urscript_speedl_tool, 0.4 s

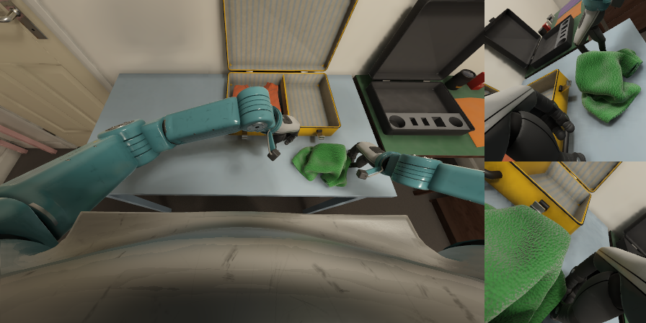R 392 538 237, 1 100 1, 13 -1 99, 3, tips 14 38 125, 21 57 125, 4 54 126. L 122 446 263, 0 100 0, -86 0 -51, 30, tips 15 -24 124, 22 -69 126, 4 -69 125. Base. Head 1 66. Camera 554, 0 91 41, 100 0 0

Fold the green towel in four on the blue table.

speedl(in_tool([-0.017, 0.001, -0.027, 0.00, 0.00, 0.00]), a=5) # right
rq_move(255) # right
set_thumb([0.000, 0.000, 0.000]) # right
set_index([0.000, 0.000, 0.000]) # right
set_middle([0.000, 0.000, 0.000]) # right
speedl(in_tool([0.000, 0.000, 0.000, 0.00, 0.00, 0.00]), a=5) # left
rq_move(176) # left
set_thumb([0.000, 0.000, 0.000]) # left
set_index([0.000, 0.000, 0.000]) # left
set_middle([0.000, 0.000, 0.000]) # left
set_base([0.000, 0.000, 0.000])
set_head([0.00, 0.00])
